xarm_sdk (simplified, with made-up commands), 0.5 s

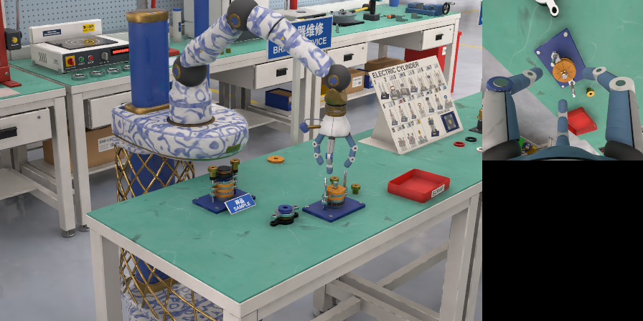R 599 81 146, 0 0 -100, -50 86 0, 71, tips 0 -43 146, 37 22 146, -38 22 146. Base. Camera 1773 -1375 848, -68 64 -35, 68 73 1
arm.set_servo_cartesian([599.0, 81.4, 146.0, -179.9, 0.0, -149.8])
arm.set_gripper_position(422)
arm.move_thumb(0.0, -43.4, 146.1)
arm.move_index(37.0, 21.7, 146.3)
arm.move_middle(-37.5, 21.9, 146.4)
base.move(0.0, 0.0, 0.0)

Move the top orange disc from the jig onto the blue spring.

arm.set_servo_cartesian([603.0, 94.6, 98.3, -180.0, 0.3, -149.8])
arm.set_gripper_position(424)
arm.move_thumb(0.0, -43.7, 146.1)
arm.move_index(37.3, 22.0, 146.3)
arm.move_middle(-37.8, 22.2, 146.4)
